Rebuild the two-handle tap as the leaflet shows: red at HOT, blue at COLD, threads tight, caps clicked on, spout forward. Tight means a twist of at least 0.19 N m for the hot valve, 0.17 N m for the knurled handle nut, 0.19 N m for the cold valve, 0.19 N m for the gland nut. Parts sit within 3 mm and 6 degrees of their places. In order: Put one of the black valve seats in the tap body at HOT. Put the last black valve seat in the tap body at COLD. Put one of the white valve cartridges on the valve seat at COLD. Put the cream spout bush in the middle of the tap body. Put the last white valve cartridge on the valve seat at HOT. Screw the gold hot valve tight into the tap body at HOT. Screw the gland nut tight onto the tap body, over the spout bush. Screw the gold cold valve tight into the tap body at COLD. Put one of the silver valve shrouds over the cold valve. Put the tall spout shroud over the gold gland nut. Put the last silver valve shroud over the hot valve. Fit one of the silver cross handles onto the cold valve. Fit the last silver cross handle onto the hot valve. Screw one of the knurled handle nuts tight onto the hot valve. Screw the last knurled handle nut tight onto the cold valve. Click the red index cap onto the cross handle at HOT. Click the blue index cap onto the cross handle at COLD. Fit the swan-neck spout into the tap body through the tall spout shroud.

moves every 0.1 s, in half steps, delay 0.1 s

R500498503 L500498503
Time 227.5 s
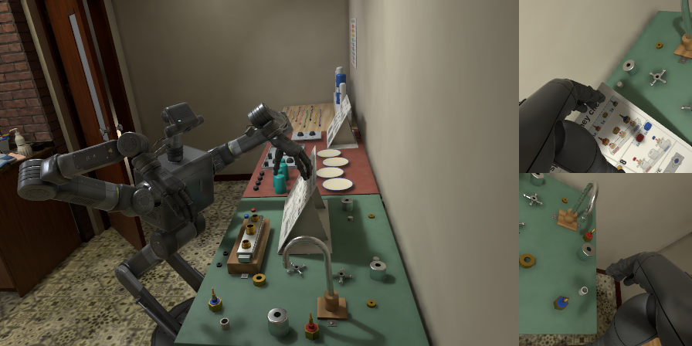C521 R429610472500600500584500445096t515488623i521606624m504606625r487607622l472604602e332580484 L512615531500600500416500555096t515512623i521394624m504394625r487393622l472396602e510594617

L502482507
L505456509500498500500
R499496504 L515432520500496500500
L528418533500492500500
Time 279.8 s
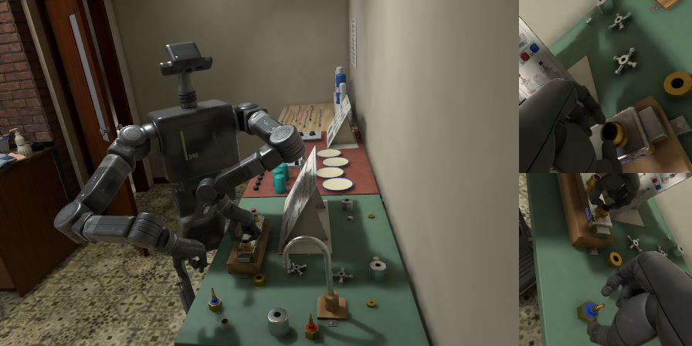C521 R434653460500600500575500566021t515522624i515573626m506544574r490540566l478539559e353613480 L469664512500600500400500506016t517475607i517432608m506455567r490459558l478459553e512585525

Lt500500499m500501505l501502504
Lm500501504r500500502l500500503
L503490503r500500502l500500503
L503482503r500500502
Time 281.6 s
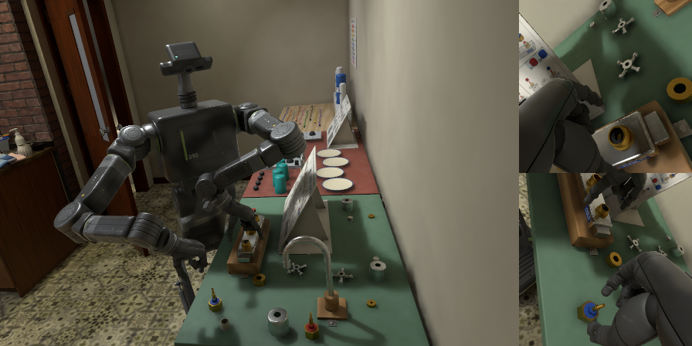C521 R434653460500600500575500566021t515522624i515573626m506544574r490540566l478539559e353613480 L469660512500600500400500506069t517510624i516396624m506456574r490460566l478461559e513582525

hold
hold
R512494492500520500500 L513482497500502500500t500491501i500505501
R524492480500540500500 L529464490500506500500t500485501i500510502
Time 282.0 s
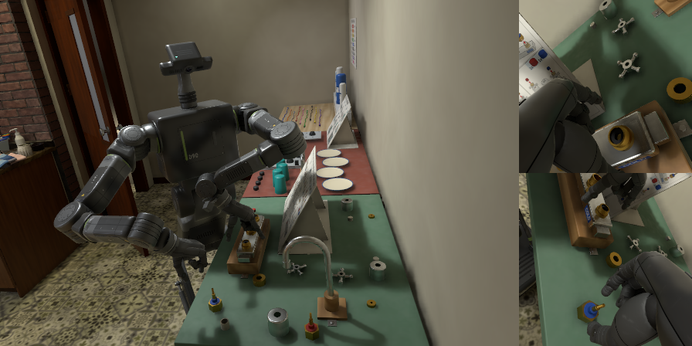C521 R434653460500600500576500565021t515522624i515573626m506544574r490540566l478539559e353613480 L469660512500600500400500506071t515512623i515394624m506456574r490460566l478461559e514581526

R531502471500558500500 L559458478500510500500t500485501i500512501
R538514466500570500500 L584460470500514500500t500488500i500513500
R541522462500574500500 L600464465500518500500t500487500i500512500
R543526463498576499500 L606466465498518499500t500486500i500513500
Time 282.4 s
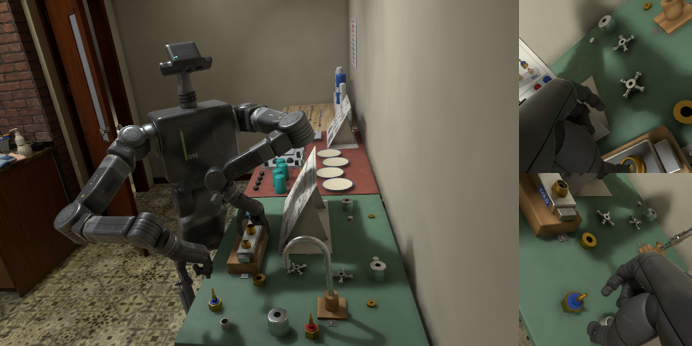C521 R441655453500600501596500527021t515522624i515573626m506544574r490540566l478539559e353615481 L482651506500600500401500515045t515494624i515411625m506456574r490460566l478461559e527571533

R540532463497574500500 L606470468498520499500t500487500i500513500
R539538465497572500500 L605472469500520500500t500490500i500512500
R538546466498570499500 L606474470500520500500t500501500i500502500
R535550466498566499500 L609476473498522499500t500496499i501506499m500500499r500500499l501500499
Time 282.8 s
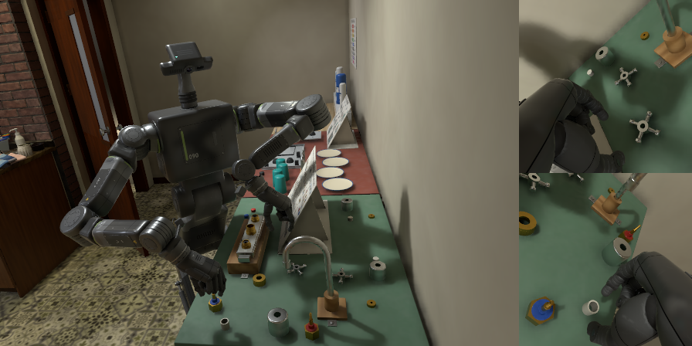C521 R449663444500600501597500474021t515522624i515573626m506544574r490540566l478539559e357621483 L505646498500600501404500529023t515479624i515426625m506456574r490460566l478461559e541564547

R526550475497550500500 L610480479497522500500t500499500i500504500m500500501r500500501l501500500
R517544485497532500500 L612482483497522500500t500497500
R507528495 L614486487500524500500t500498500i500502500m500500501r500499500
L613490491500524500500t500499500i500501500
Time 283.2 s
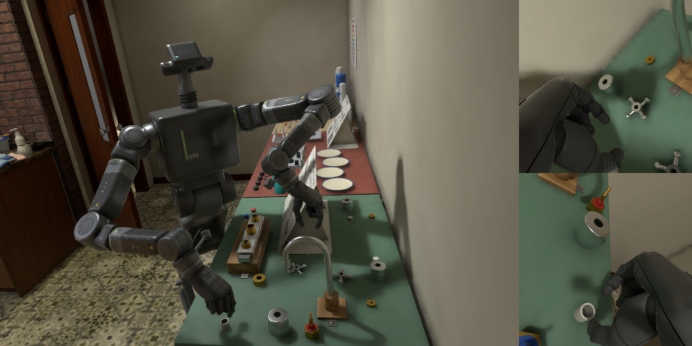C521 R454673439500600501584500445021t515522624i515573626m506544574r490540566l478539559e362626485 L528642493500600500410500544020t515478624i515429625m506457574r490460566l479461559e551562563

L613498497498526499500t500497500i500503500
L611506503498526499500t500493499i500508499m500500497r500500498l500500498e525508567
L609520509498526499500t499500500i499499500m499500500r500500501l500500501e524524563
R499498502500502500500 L604532512498526499500m500500501l500500501e522540559
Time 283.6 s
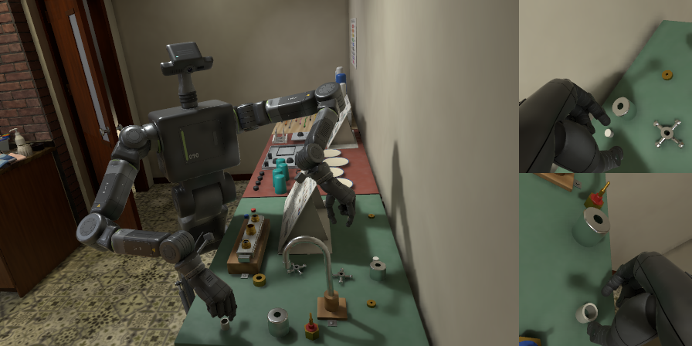C521 R454673439500600500584500445021t515522624i515573626m506544574r490540566l478539559e362627485 L552643492500600500420500560012t516473624i516434625m506457573r490459565l479461558e557564578

L594554517498524499500r500500501
L582572520500520500500
L559590517500516500500t500501500
L538600513498512499500
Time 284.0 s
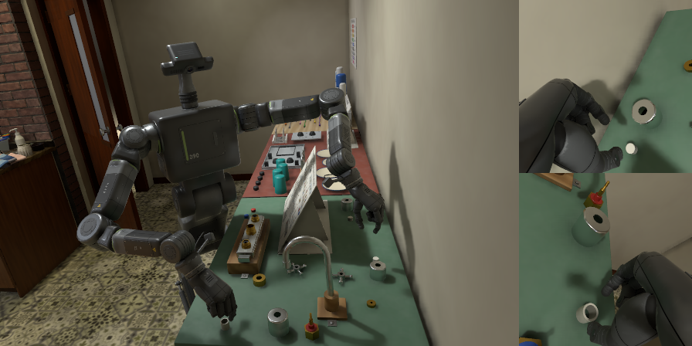C521 R454673439500600500583500445021t515522624i515573626m506544574r490540566l478539559e362627485 L570653494500600500430500571018t515476624i515430625m506456574r490460566l479461560e560571584

L518598509e498562493
L506580505e496556489
L499548502
R499498502 L494518501500500500500
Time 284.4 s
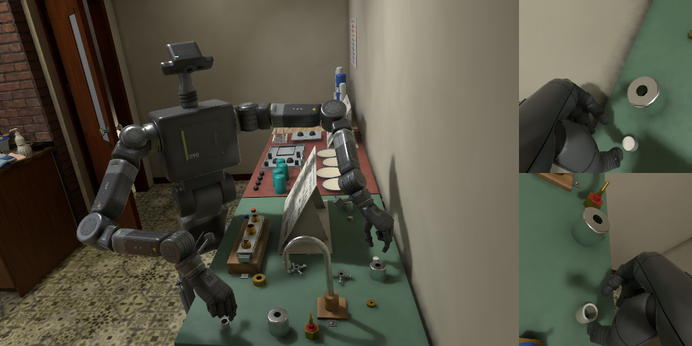C521 R454673439500600500583500445021t515522624i515573626m506544574r490540566l478539559e362627485 L576674496500600500434500575019t515477624i515430625m506456575r490460566l479461560e559583581

hold
hold
hold
hold
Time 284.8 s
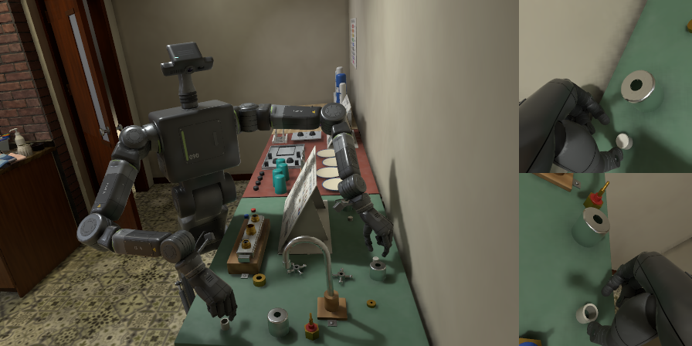C521 R454673439500600500583500445021t515522624i515573626m506544574r490540566l478539559e362627485 L576675496500600500434500575019t515477624i515430625m506456575r490460566l479461560e559583581

R497498500
R496498499 L496496499
hold
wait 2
L496514502
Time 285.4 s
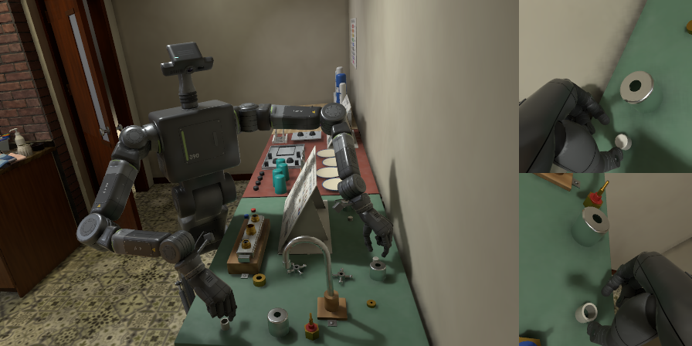C521 R454673439500600500583500445021t515522624i515573626m506544574r490540566l478539559e362627485 L575675496500600500434500575019t515477624i515430625m506456575r490460566l479461560e559583581

L493528505
L495532506
L496526505
L497514500
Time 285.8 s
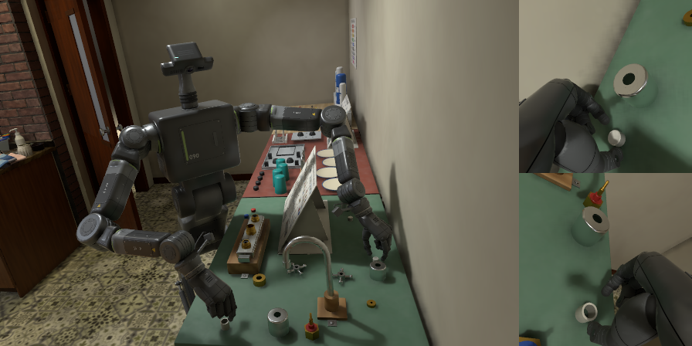C521 R454673439500600500583500445021t515522624i515573626m506544574r490540566l478539559e362627485 L575680497500600500434500575019t515477624i515430625m506456575r490460566l479461560e559586580

L497504500
hold
Lt500498500i500502500
Lt500495500i500505500
hold
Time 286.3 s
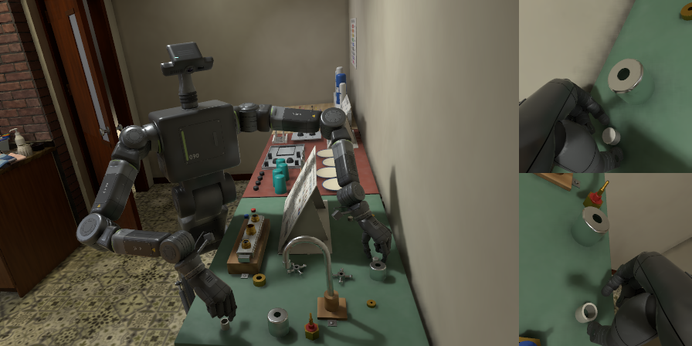C521 R454673439500600500583500445021t515522624i515573626m506544574r490540566l478539559e362627485 L575682497500600500434500575017t515476624i515430625m506456575r490460566l479461560e558587580

L499498502t500496500i500505500
Lt500496500i500505500
Li500505500
Lt500497500i501505500
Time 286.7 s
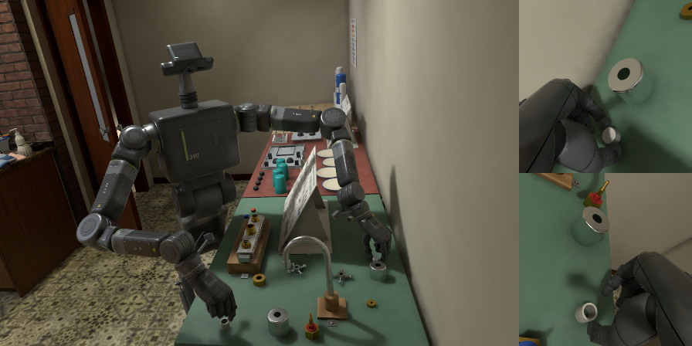C521 R454673439500600500583500445021t515522624i515573626m506544574r490540566l478539559e362627485 L575682497500600500434500575009t515470624i515437625m506457574r490460566l479461560e558587580

Lt500501500i500501500
Lt501495498i501505498m500500499r500500499l500500499
Lt501490497i501510497m500500497r500500497l500500497
Lt501487496i502512496l501500497
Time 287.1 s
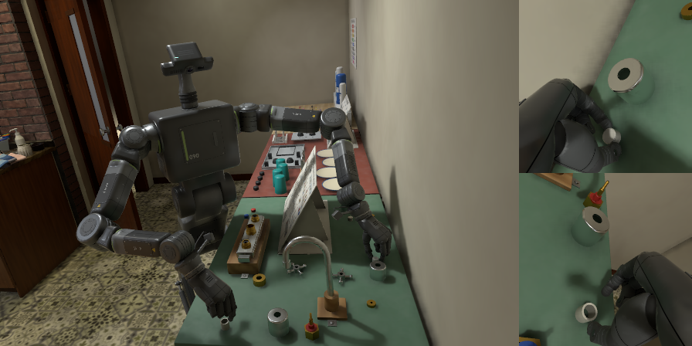C521 R454673439500600500583500445021t515522624i515573626m506544574r490540566l478539559e362627485 L575682497500600500434500575008t515470624i515438625m506456574r490460566l479461560e558587580

Lt501488497m500500497r500500497
Lm500500497r500500497l501499497
Lt501488497m500500497
Lm500500497r500500497l500500498
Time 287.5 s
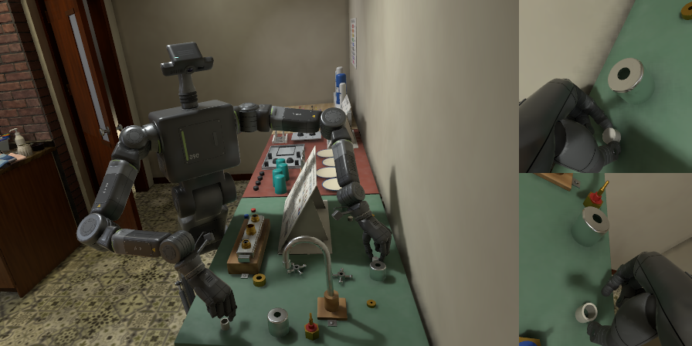C521 R454673439500600500583500445021t515522624i515573626m506544574r490540566l478539559e362627485 L575682497500600500434500575006t515469624i516439625m507456571r490460562l479461556e558587580

L497492500m500500497r500500497l500500498
L497462497
L492426494m500500497r500499497l500499498
L480404481
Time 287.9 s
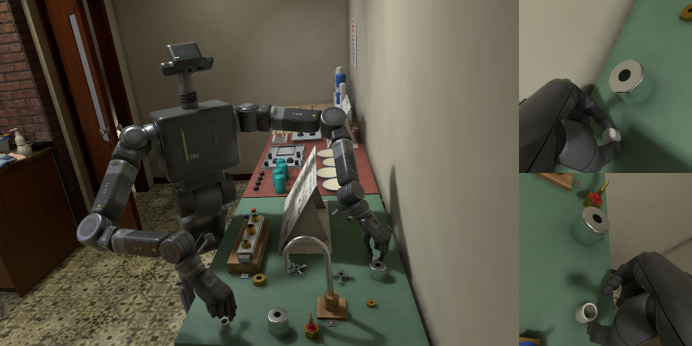C521 R454673439500600500583500445021t515522624i515573626m506544574r490540566l478539559e362627485 L575679496500600500434500575006t515469624i516439625m507456567r490460559l479460553e559586580

L464402468m500500497l500499499
L445410453
L429424448m500499498r499499499l500499499e490464461
L413440452e484468453
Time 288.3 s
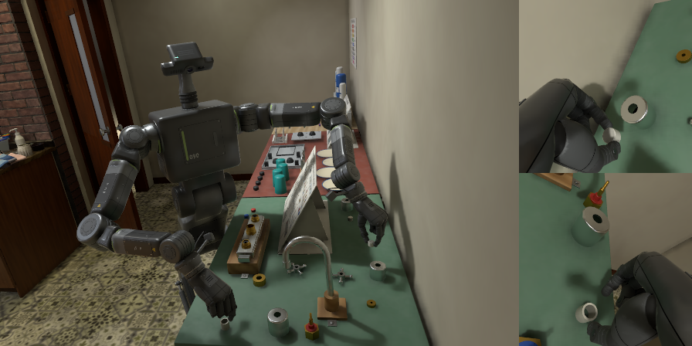C521 R454673439500600500583500445021t515522624i515573626m506544574r490540566l478539559e362627485 L568660490500600500434500575006t515469624i516439625m507456564r490459557l478459552e559577580

L403454460
L394466476
L389472487
L386484501
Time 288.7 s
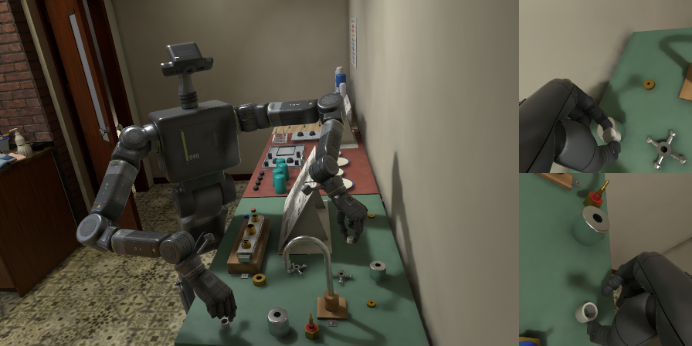C521 R454673439500600500583500445021t515522624i515573626m506544574r490540566l478539559e362627485 L545649482500600500434500575007t515469624i516439625m507455563r490458556l478458551e555572569

L384490509
L386494521
L388498527
L390502534e475502454
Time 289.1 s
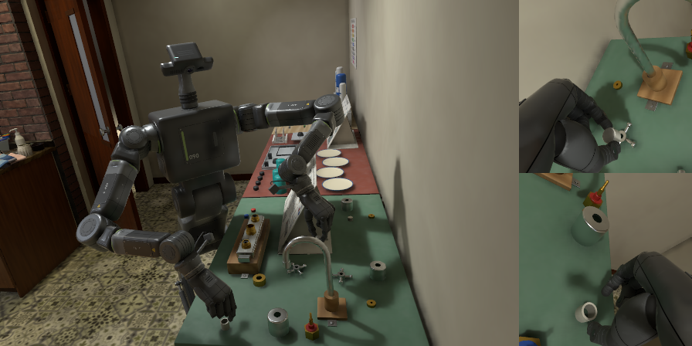C521 R454673439500600500583500445021t515522624i515573626m506544574r490540566l478539559e362627485 L524648484500600500434500575007t515469624i516439625m507455563r490458556l478458551e552571562

L390504540e472500452
L394504545
L394508551
L399508552
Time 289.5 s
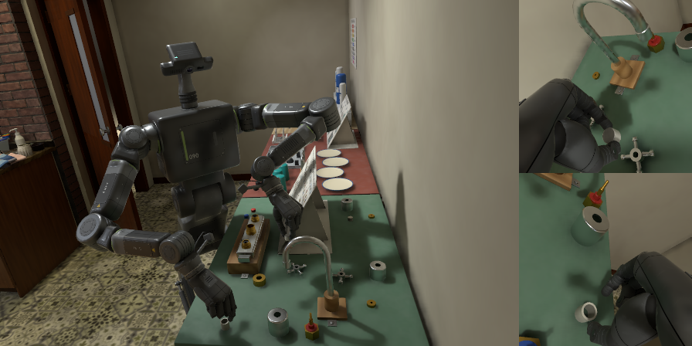C521 R454673439500600500583500445021t515522624i515573626m506544574r490540566l478539559e362627485 L502649492500600500434500575007t515469624i516439625m507455563r490458556l478458551e546572552

L399510555
L402512557
L407514558
L425518548
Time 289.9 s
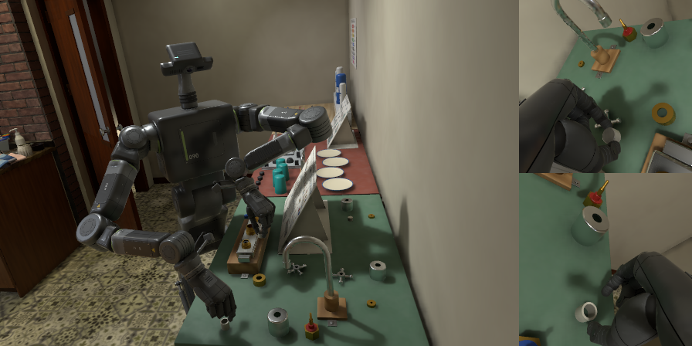C521 R454673439500600500583500445021t515522624i515573626m506544574r490540566l478539559e362627485 L481651503500600500434500575007t515469624i516439625m507455563r490458556l478458551e536577540

L448520535t502488497r500499500
L474516520
L494510508
L503506503
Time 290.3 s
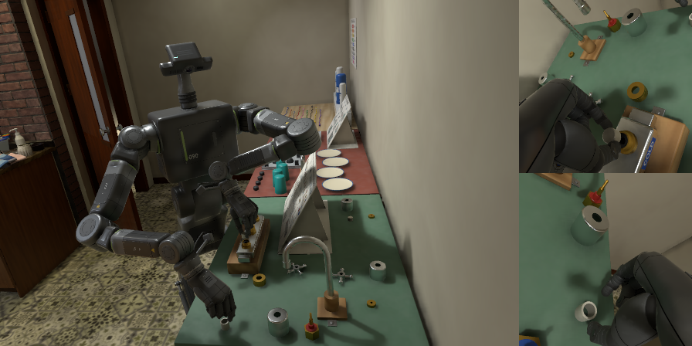C521 R454673439500600500583500445021t515522624i515573626m506544574r490540566l478539559e362627485 L468655511500600500434500575007t516469624i516439625m507455563r490458556l478458551e526583533

L503506503
L500504503
hold
hold
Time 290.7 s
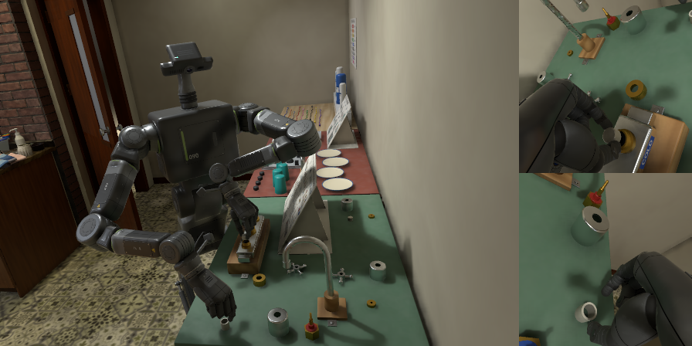C521 R454673439500600500583500445021t515522624i515573626m506544574r490540566l478539559e362627485 L469657511500600500434500575007t516469624i516439625m507455563r490457556l478458551e526584533

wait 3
L503498503
hold
L502498504
hold
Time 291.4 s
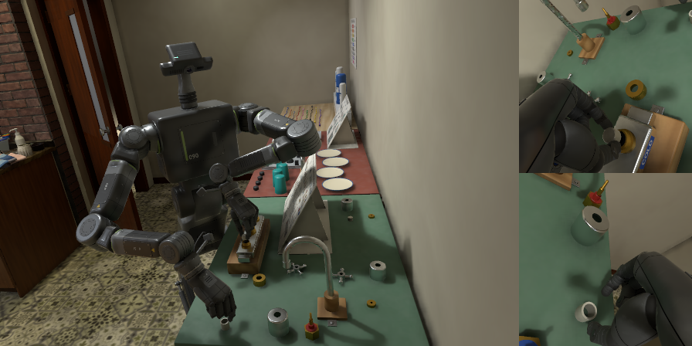C521 R454673439500600500583500445021t515522624i515573626m506544574r490540566l478539559e362627485 L469657511500600500434500575007t516469624i516439625m507455563r490457556l478458551e526584533

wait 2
L500500503
L500502503
L500504503
L502506501
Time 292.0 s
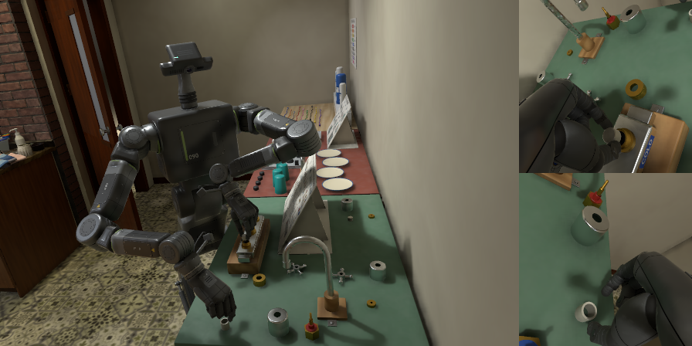C521 R454673439500600500583500445021t515522624i515573626m506544574r490540566l478539559e362627485 L469657511500600500434500575007t516469624i516439625m507455563r490457556l478458551e526584533

L502508501
L500508503
L500506503
L500506503
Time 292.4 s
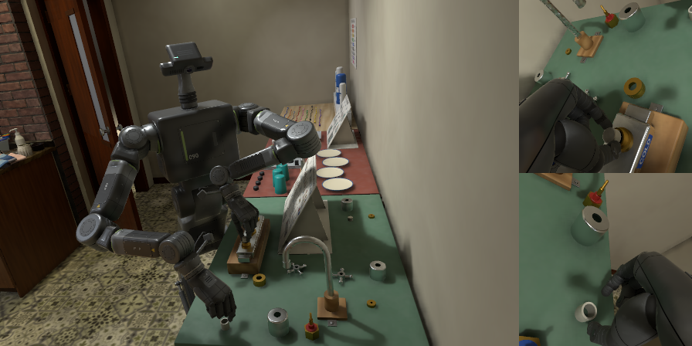C521 R454673439500600500583500445021t515522624i515573626m506544574r490540566l478539559e362627485 L469659511500600500434500575007t516469624i516439625m507455563r490457556l478458551e526586533

L500508503
L500506503
L500504503
L500498503
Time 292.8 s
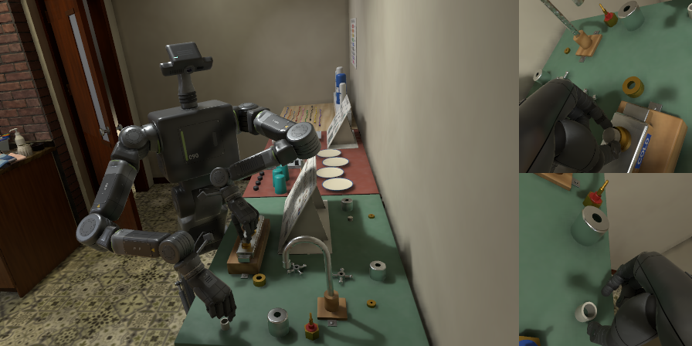C521 R454673439500600500583500445021t515522624i515573626m506544574r490540566l478539559e362627485 L469660511500600500434500575007t516469624i516439625m507455563r490457556l478458551e526586533

hold
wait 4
Lt501492498i501507498
Lt500498500i500502500
Lt500501500i500499500
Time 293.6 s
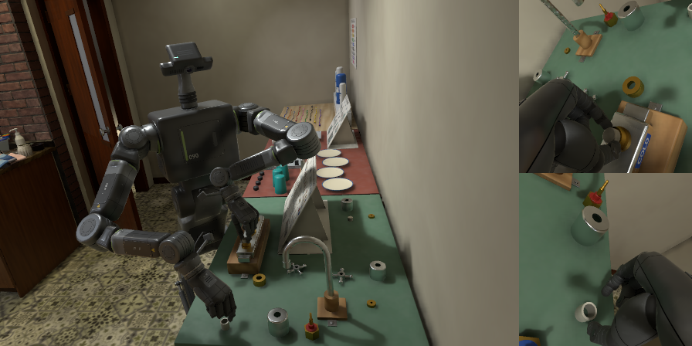C521 R454673439500600500583500445021t515522624i515573626m506544574r490540566l478539559e362627485 L469660511500600500434500575007t516469624i516439625m507455563r490457556l478458551e526586533

Lt500501500i500499500
Lt500502500i500498500
Lt500502500i500498500
Lt500505500i500494500m500500502r500501502l500501501
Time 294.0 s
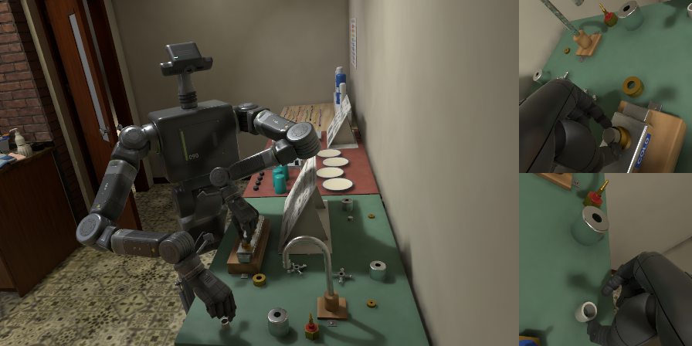C521 R454673439500600500583500445021t515522624i515573626m506544574r490540566l478539559e362627485 L469660511500600500434500575010t515471624i516437625m507455563r490457556l478458551e526586533

Lt500504500m500503504r500501504l501503503
Lm500502507l500501504
Lm500501507r500501506l500501503
Lm500499506r500501505l500500502
